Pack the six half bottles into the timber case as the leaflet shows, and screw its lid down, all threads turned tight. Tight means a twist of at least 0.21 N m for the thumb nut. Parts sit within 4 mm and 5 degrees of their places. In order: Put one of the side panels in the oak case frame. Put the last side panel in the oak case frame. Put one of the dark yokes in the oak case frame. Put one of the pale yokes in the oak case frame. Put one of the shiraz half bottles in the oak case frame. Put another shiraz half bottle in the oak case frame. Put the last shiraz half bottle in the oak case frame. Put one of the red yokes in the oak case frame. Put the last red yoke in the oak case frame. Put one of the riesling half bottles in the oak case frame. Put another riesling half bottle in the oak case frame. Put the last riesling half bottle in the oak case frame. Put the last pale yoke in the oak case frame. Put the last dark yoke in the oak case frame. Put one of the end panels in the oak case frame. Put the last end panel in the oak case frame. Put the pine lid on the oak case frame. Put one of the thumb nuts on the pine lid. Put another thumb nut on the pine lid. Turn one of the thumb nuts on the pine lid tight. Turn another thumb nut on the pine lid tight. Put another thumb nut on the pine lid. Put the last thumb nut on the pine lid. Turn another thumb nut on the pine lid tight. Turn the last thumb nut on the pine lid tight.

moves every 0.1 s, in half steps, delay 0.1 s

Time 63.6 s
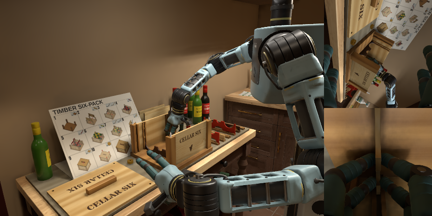C516 R509618533481597516431498428001t518492631i519509632m481509631r481492631e573531568 L492590393459532586452413509112t519566631i519434631m481434631r481566631e589571366

Rt500495500i500505500m500505500r500495500
R502500500t500492500i500508499m500508500r500492500
Rt500494500m500506500r500494500
Ri500504500
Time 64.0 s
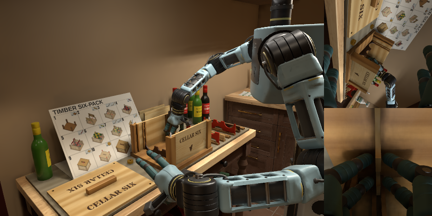C516 R509618533481597516431498428016t518484631i519516631m481516631r481484631e573531568 L492590394459532586452413509112t519566631i519434631m481434631r481566631e589571366

Ri500501500m500501500
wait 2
R502474500t500490500i500510500m500510500r500490500
R502448500
R502416500i500508500
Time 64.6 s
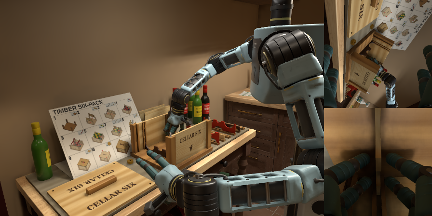C516 R509618533481597516431498428022t518481631i519519631m481519631r481481631e573531568 L492590394459532586452413509112t519566631i519434631m481434631r481566631e589571366

R502394500
R502380498
R502376500
R502374500502498498500e508452513
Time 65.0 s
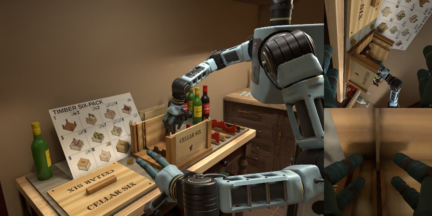C516 R509601533481597516431498428038t518473631i519527631m481527631r481473631e576524572 L492590394459532586452413509112t519566631i519434631m481434631r481566631e589571366

R501376506504492499500e510448514
R504392539514472502500
R509414576523448506500
R525442615536430503500
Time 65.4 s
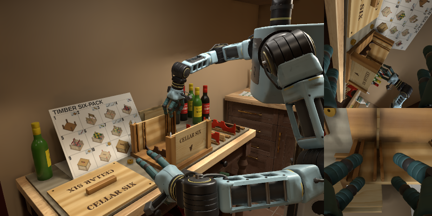C516 R508585534480596517434499425038t518473631i519527631m481527631r481473631e578518573 L492590393459532586452413509112t519566631i519434631m481434631r481566631e589571366

R544460640547422497500
R562472651559426487500
R577480649566430479500
R587484638573438470500
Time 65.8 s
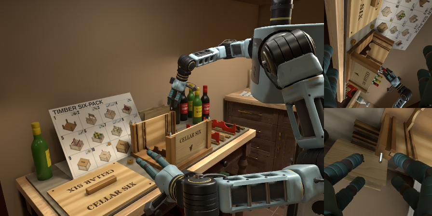C516 R513577554471592528466517407038t518473631i519527631m481527631r481473631e593514579 L492590394459532586452413509112t519566631i519434631m481434631r481566631e589571366

R594488627578444465500
R598492616581450459500
R599496606581454458500
R601498594582456454500
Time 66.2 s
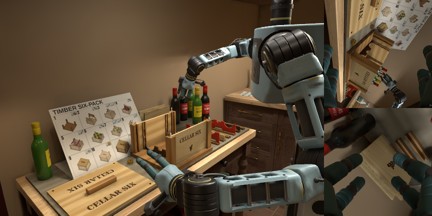C516 R526574575472580553502555417038t518473631i519527631m481527631r481473631e608513580 L492590394459532586452413509112t519566631i519434631m481434631r481566631e588571366

R602500586584458452500
R602504574584460450500
R601506566582462450500
R598510559580464449500
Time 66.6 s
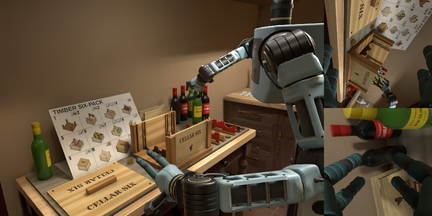C516 R542574590474558577535580451038t518473631i519527631m481527631r481473631e620513578 L492590394459532586452413509112t519566631i519434631m481434631r481566631e588571366

R597512553581466447500e538494488
R596514547581468445500e528496490
R593514540579468443500e517498494
R590516536577470445500e507500497
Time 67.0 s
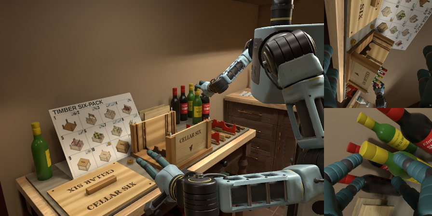C516 R556575600470529591562578496038t518473631i519527631m481527631r481473631e627512576 L492590394459532586452413509112t519566631i519434631m481434631r481566631e588571366

R583518529573470444500
R575520523568474448500
R568518520564476449500
R560518517562480453500
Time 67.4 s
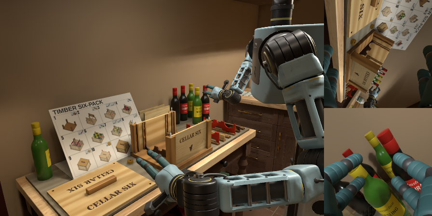C516 R571578606458500591580546537038t518473631i519527631m481527631r481473631e626513576 L492590394459532586452413509112t519566631i519434631m481434631r481566631e588571366

R552518518557480454500
R535516525551482459500
R515514537542486466500
R493508545528490476500
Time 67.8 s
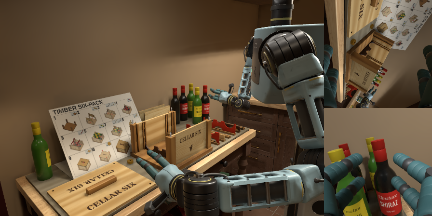C516 R578580609446485583582512555038t518473631i519527631m481527631r481473631e623516577 L492590394459532586452413509112t519566631i519434631m481434631r481566631e588571366

R479504545
R481500534
R487500518
hold
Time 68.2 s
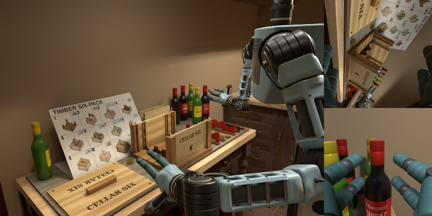C516 R575581615442481579581500559038t518473631i519527631m481527631r481473631e622517577 L492590394459532586452413510112t519566631i519434631m481434631r481566631e588571366

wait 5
R500498498
hold
hold
R483500520502500500500
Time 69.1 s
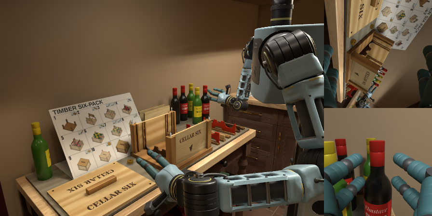C516 R575581616442482580581500559038t518473631i519527631m481527631r481473631e622517577 L492590394459532586452413509112t519566631i519434631m481434631r481566631e588571366

R468500540
R457500556
R457500556
R469498542
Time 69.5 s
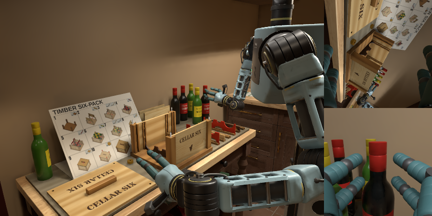C516 R569581623442480579581500559038t518473631i519527631m481527631r481473631e620518578 L492590394459532586452413509112t519566631i519434631m481434631r481566631e588571366

hold
R495498507
hold
hold
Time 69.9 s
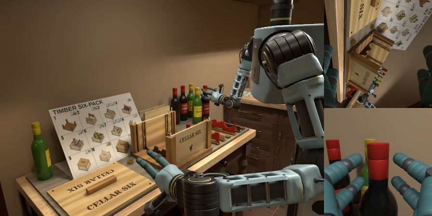C516 R567581626442481579581500559038t518473631i519527631m481527631r481473631e619518578 L492590394459532586452413509112t519566631i519434631m481434631r481566631e588571366

hold
Rt500505500i500494500m500494500r500506500
Rt500511500i500488500m500488500r500512500
Rt500511500i500488500m500488500
Rt500503500i500494499m500494499r500505499
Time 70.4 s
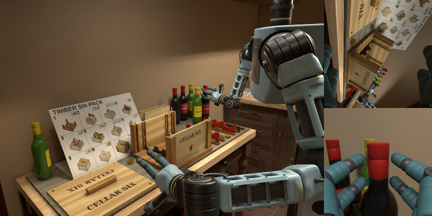C516 R567581626442481579581500559028t518478631i519522631m481522631r481478631e619518578 L492590394459532586452413509112t519566631i519434631m481434631r481566631e588571366

Rt500510495i500480491m500481491r500518492
Rt500520490i500467481m500467481r500532482
R500494498t500524488i500463477m500463477r500538477
R500474498500502500500m500464478r500537478
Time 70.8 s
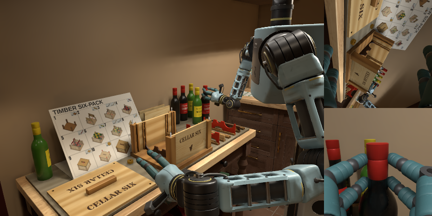C516 R567581626442481579581500559020t518481630i519518631m481518631r481481631e619518578 L492590394459532586452413509112t519566631i519434631m481434631r481566631e588571366

R503448496498506500500
R511420492491524491500
R521404481483542479500
R521408465472560474500
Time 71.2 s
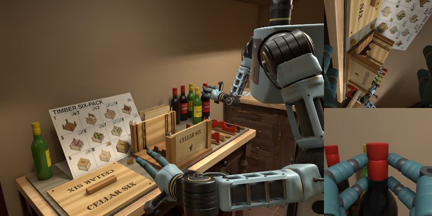C516 R568575627448484584585499553020t518482630i519518631m481518630r481482630e628511576 L492590394459532586452413510112t519566631i519434631m481434631r481566631e588571366

R514424449461568474500
R494446432452568483500
R473464421442564495500
R449476405434556510500
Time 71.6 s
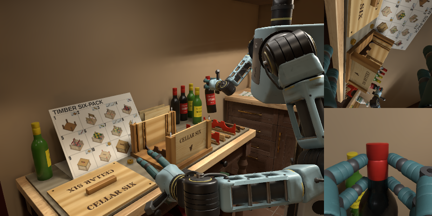C516 R571565621476504597597495525020t518482630i519518631m481518630r481482630e634505573 L493590394459532586452413509112t519566631i519434631m481434631r481566631e588571366

R429484390428548524500
R411486376424540535500
R399486364423534543500
R390484358423528545500
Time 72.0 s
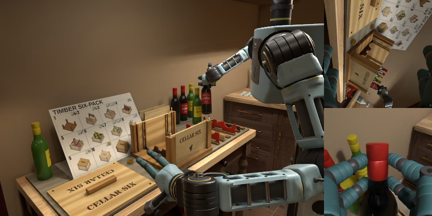C516 R560563604502543590599510493020t518481629i519518630m481518631r481481631e625511577 L492590394459532586452413510112t519566631i519434631m481434631r481566631e588571366

R386482356426524546500
R386482354431520542500
R390482354435520541500
R393484353440520536500
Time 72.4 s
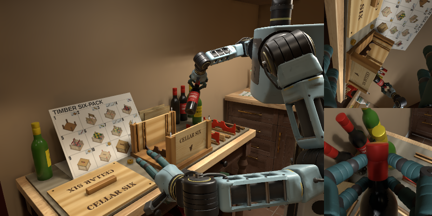C516 R545562585499570571594525476020t518481629i519518630m481518631r481482631e613512579 L492590394459532586452413510112t519566631i519434631m481434631r481566631e589571366

R395486349445520532500e387502497
R397490347449522529500e377504486
R400494344456526526500e368506474
R405506340463532521500e362510463
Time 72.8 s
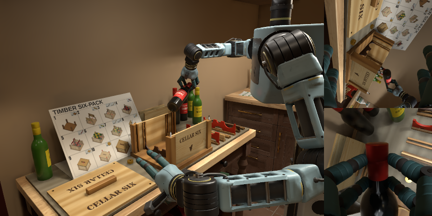C516 R529561562492587549586531459020t518481629i519518630m481519631r481482631e596513579 L492590394459532586452413510112t519566631i519434631m481434631r481566631e589571366

R412522343467536515500
R431560368477534517500
R450596400489530519500
R473620439504520525500
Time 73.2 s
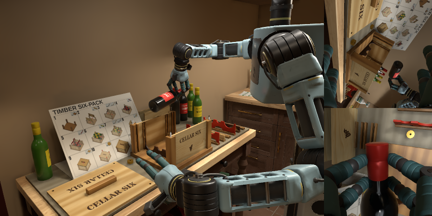C516 R515564539492593536575529441020t518481629i519518630m481519631r481482631e575516572 L492591394459532586452413509112t519566631i519434631m481434631r481566631e589571366

R489622468516512531500t500522490i500465480m500463477
R500606486519504533500
R503582492516502529500
R503552494511500522500
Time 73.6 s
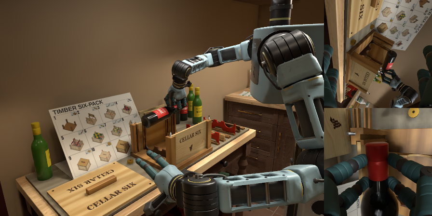C516 R511584532483588544565544438020t518481629i519518630m481519631r481482631e568526567 L492590394459532586452413509112t519566631i519434631m481434631r481566631e589571366

hold
hold
hold
hold
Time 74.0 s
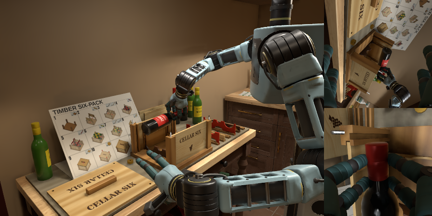C516 R511589531478585548563550440020t518481629i519518630m481519631r481482631e567528566 L492590394459532586452413509112t519566631i519434631m481434631r481566631e589571366

hold
R502518500495500505500
R500542502493502507500
R497566504491504509500
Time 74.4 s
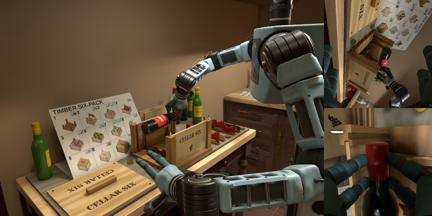C516 R511592532477585548562550440020t518481629i519518630m481519631r481482631e568529566 L492590394459532586452413509112t519566631i519434631m481434631r481566631e589571366

R495578505491504509500
R495582505491504509500m500462476
R495580505
R495572505
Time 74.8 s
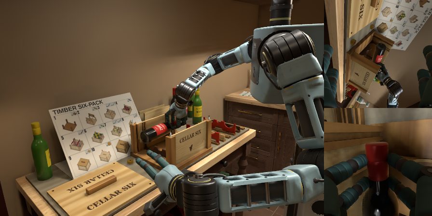C516 R510603532476586546560550437020t518481629i519518630m481519631r481482631e568532565 L492590394459532586452413509112t519566631i519434631m481434631r481566631e589571366

R497564506
R499552504
R500538502e499510494
R502522500
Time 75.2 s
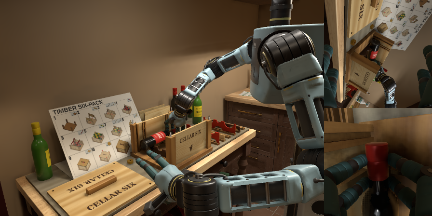C516 R509614533476586545559550437020t518481629i519518630m481519631r481482631e568537562 L492590394459532586452413509112t519566631i519434631m481434631r481566631e589571366

hold
R502502500
hold
R502500500
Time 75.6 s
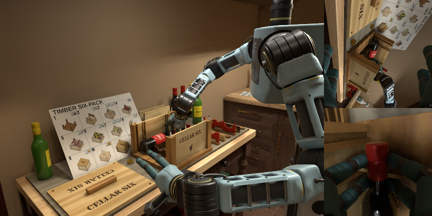C516 R509615533475586545559550437020t518481629i519518630m481519631r481482631e568537562 L492590393459532586452413509112t519566631i519434631m481434631r481566631e589571366

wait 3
R502502500t501515495i500476489m500473486r500525487
Rt500504499i500494498m500493498r500506498
Rt500499500i500502500m500502500r500498500
R502500500t500497500i500503500m500503500r500497500
hold
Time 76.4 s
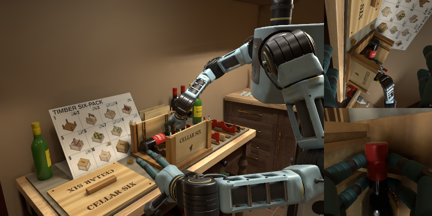C516 R509616533475586545559550437024t518479630i519520630m481521631r481480631e568537562 L492590393459532586452413509112t519566631i519434631m481434631r481566631e589571366

hold
hold
R505494497
R510476489
R513450480
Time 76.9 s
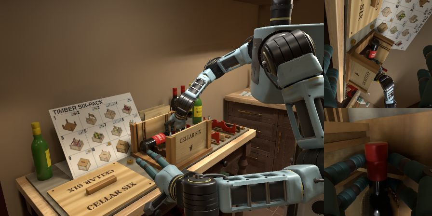C516 R509616533474586544559550436027t518477630i519521630m481522631r481478631e568537562 L492590393459532586452413509112t519566631i519434631m481434631r481566631e589571366

R516414476t500501500
R515384478i500502500m500502500r500498500
R511364483t500499501i500503501
R507358491r500498500
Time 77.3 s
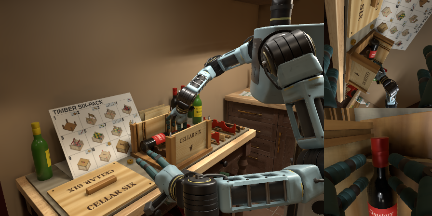C516 R510605530474586544558550436027t518478630i519521630m481523631r481478631e568534564 L492590393459532586452413509112t519566631i519434631m481434631r481566631e589571366

R505376497t500498501
R502402500r500499500
R502440502i500501500
R502468500
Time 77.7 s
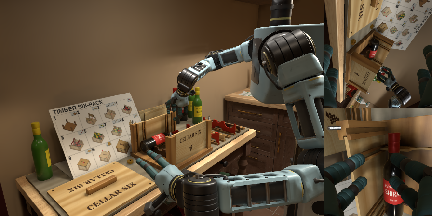C516 R511586529474586544558550436031t518476631i519524631m481524631r481476631e569527567 L492590393459532586452413509112t519566631i519434631m481434631r481566631e589571366

hold
hold
hold
hold
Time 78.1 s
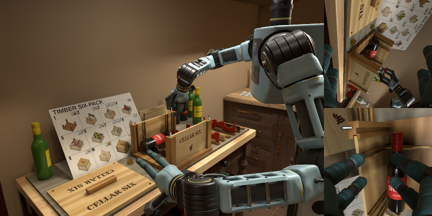C516 R511582529474586544558550436032t518476631i519524631m481524631r481476631e569526567 L492590393459532586452413509112t519566631i519434631m481434631r481566631e589571366

hold
hold
R504500503
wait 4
R505496519507490497500t500497500i500503500m500503500r500497500
R510494540513476494500
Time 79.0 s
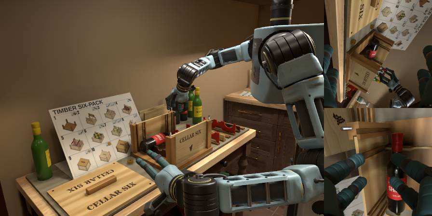C516 R511582529474586544559550436033t518476631i519525631m481524631r481476631e569526567 L492590393459532586452413509112t519566631i519434631m481434631r481566631e589571366

R519490578524458489500i500502500
R528486611532442487500
R536488639545434484500
R542488654557432486500
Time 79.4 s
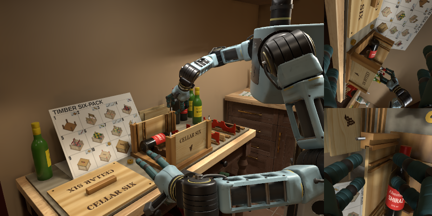C516 R513581538470583547571553453038t518473631i519527631m481527631r481473631e576523572 L492591393459532586452413509112t519566631i519434631m481434631r481566631e589571366

R543492656569436488500
R544496652578442489500
R544500642586452491500
R541504631592460492500
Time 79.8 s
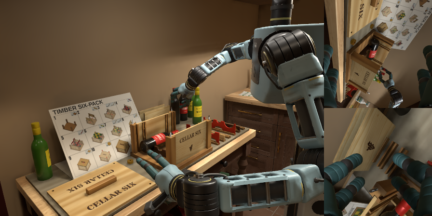C516 R518579562456568559583555498038t518473631i519527631m481527631r481473631e596518579 L492590394459532586452413509112t519566631i519434631m481434631r481566631e589571366

R539508619594468492500
R538510609596474494500
R534510594596482494500e494520497
R532512582594488494500e472526496
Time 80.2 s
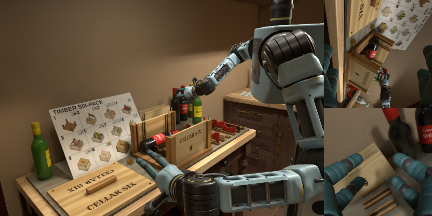C516 R524579583445537575582542539038t518473631i519527631m481527631r481473631e606519579 L492590394459532586452413509112t519566631i519434631m481434631r481566631e588571366

R527512565588494495500e456534494
R520512554580500496500e455546489
R509510546567502496500
R500508542555502496500
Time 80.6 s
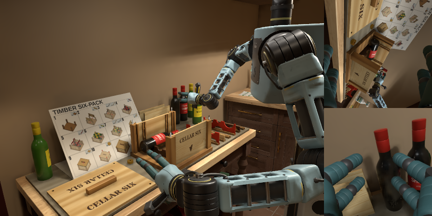C516 R528581595442500581580516557038t518473631i519527631m481527631r481473631e602523578 L492590394459532586452413510112t519566631i519434631m481434631r481566631e588571366

R487504545535502497500
R482500542
R483498532
R489498519
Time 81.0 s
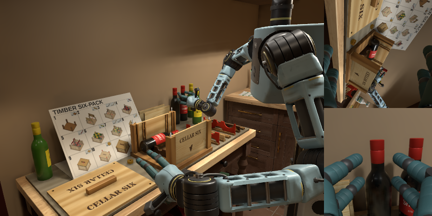C516 R526581602443482580581501559038t518473631i519527631m481527631r481473631e597528577 L492590394459532586452413509112t519566631i519434631m481434631r481566631e589571366

hold
R500498500500500500500
hold
hold
hold
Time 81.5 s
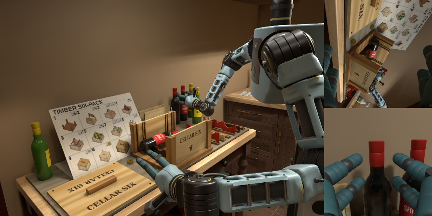C516 R525581604443481580581501558038t518473631i519527631m481527631r481473631e596528577 L492590394459532586452413509112t519566631i519434631m481434631r481566631e589571366

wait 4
R485500520502500500500
R468500540
R457500556
R457498556
R471498542
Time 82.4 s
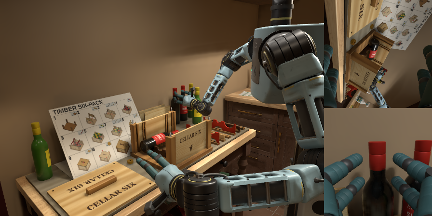C516 R521581609443480580581500558038t518473631i519527631m481527631r481473631e594529576 L492590394459532586452413509112t519566631i519434631m481434631r481566631e588571366

hold
hold
hold
hold
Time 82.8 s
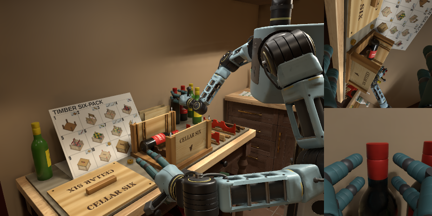C516 R517581614443480580581500558038t518473631i519527631m481527631r481473631e593530576 L492590394459532586452413509112t519566631i519434631m481434631r481566631e589571366

hold
Rt500505500i500494500m500493500r500506500
Rt500511500i500488500m500487500r500512500
Rt500511500r500512500
Rt500503499i500493498m500493498r500506499
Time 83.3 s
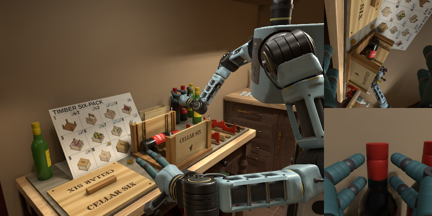C516 R517581614443481580581500558024t518479631i519520631m481520632r481479631e593530576 L492590394459532586452413509112t519566631i519434631m481434631r481566631e589571366

Rt500511495i500480491m500480491r500519492
Rt500521490i500467482m500467481r500532482
R502494498t500525488i500464478m500463477r500538477
R502476498
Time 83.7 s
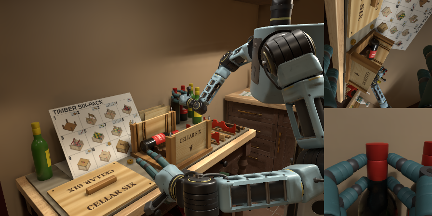C516 R517581614443480580581500558020t518481630i519518631m481517631r481481631e593530576 L492590394459532586452413509112t519566631i519434631m481434631r481566631e589571366

R505452495496502499500
R515432484478508497500r500536478
R527424466456514495500
R539436441434520494500
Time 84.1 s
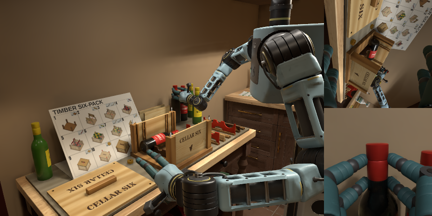C516 R518576614445486582583502556020t518481630i519518630m481518631r481482630e596526577 L492590394459532586452413510112t519566631i519434631m481434631r481566631e589571366

R543446415420524494500
R540462397412526493500
R536474382410528493500
R529486373412530491500
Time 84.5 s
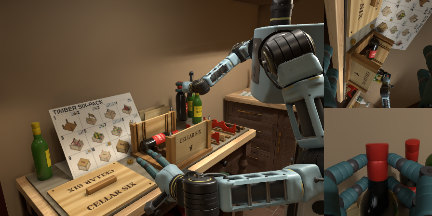C516 R525569603456523587590519540020t518481630i519518630m481518631r481482630e609518579 L492590394459532586452413509112t519566631i519434631m481434631r481566631e589571366

R524490366415532489500
R519494361417534488500
R516494355419538486500e439486503
R511496346421540484500e419488498
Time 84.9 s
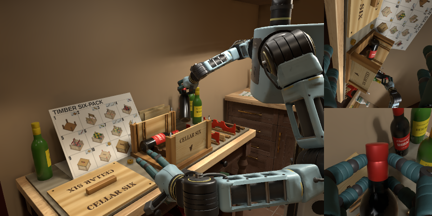C516 R529569580475565571596526510020t518481630i519518630m481518631r481482630e606515580 L492590394459532586452413509112t519566631i519434631m481434631r481566631e589571366

R504494337422544482500e406486494
R501494332426546479500
R497492330429550477500m500462476
R495494327433554476500
